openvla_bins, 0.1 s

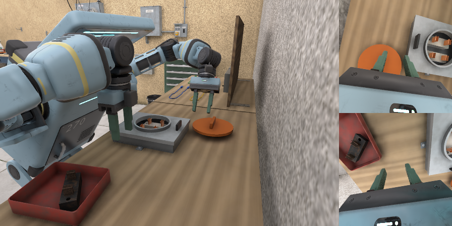R -128 48 554, 1 93 36, 34 -34 87, 52. L 122 -15 778, -17 98 -13, -94 -12 33, 44. Base. Camera 371, 0 -93 -36

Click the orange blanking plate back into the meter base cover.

128 128 128 128 128 128 121 141 129 135 128 128 128 103 128 128 128
